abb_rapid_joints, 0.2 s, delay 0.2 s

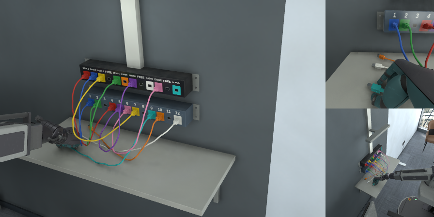R joints -13 66 55 20 -18 27, 666 206 15, 16 56 -81, 96 -29 -1, 9, tips 15 27 122, 15 68 123, 6 36 87, -8 31 79, -18 32 70. Torso joints 688. Base. Camera -254 -810 820, 76 45 -46, 49 -87 -5
MoveAbsJ [-13.4,66.0,54.6,19.6,-18.2,26.6], vmax, fine, tool0;
g_MoveTo 9.4;
Set_thumb [15.0,27.4,121.8];
Set_index [15.0,67.7,122.6];
Set_middle [6.3,36.1,86.9];
Set_ring [-8.3,31.2,78.6];
Set_little [-17.9,32.4,70.2];
Set_torso [688.2];
Set_base [0.0,0.0,0.0];

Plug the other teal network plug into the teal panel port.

MoveAbsJ [-13.4,65.8,55.2,19.7,-18.0,26.5], vmax, fine, tool0;
g_MoveTo 6.7;
Set_thumb [15.0,30.9,121.6];
Set_index [14.8,66.6,122.6];
Set_middle [6.2,36.2,86.3];
Set_ring [-8.3,30.8,77.6];
Set_little [-17.7,32.5,70.4];
